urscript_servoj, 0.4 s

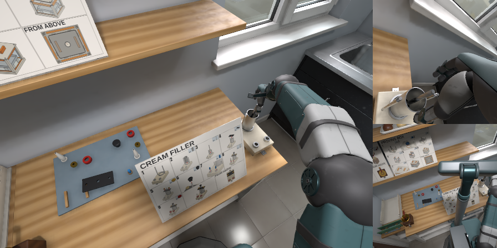R joints -59 48 66 29 0, 423 635 214, 0 0 -100, 51 86 0, 78, tips 15 0 125, 21 93 126, 4 94 125. Torso joints 706. Base. Head 72 54. Camera -37 243 787, 18 55 -81, 95 -31 0
servoj([-1.0312, 0.8350, 1.1453, 0.5139, -0.0033])
rq_move(47)
set_thumb([0.015, 0.000, 0.125])
set_index([0.021, 0.093, 0.126])
set_middle([0.004, 0.094, 0.125])
set_torso([0.706])
set_base([0.000, 0.000, 0.0000])
set_head([1.2504, 0.9482])

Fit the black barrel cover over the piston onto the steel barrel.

servoj([-1.0257, 0.8135, 1.1238, 0.5590, 0.0915])
rq_move(49)
set_index([0.021, 0.094, 0.126])
set_middle([0.005, 0.093, 0.125])
set_base([0.000, 0.000, -0.0002])
set_head([1.2485, 0.9481])
